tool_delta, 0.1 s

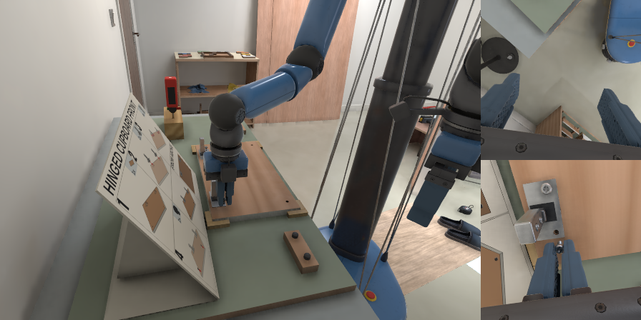R -21 414 534, -1 100 0, 97 1 24, 10. L 316 263 350, -5 100 0, 68 3 74, 94. Base. Camera 483, 2 49 87, 100 -4 0

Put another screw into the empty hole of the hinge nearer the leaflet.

R504498502500500500490 L500499500 B500500500
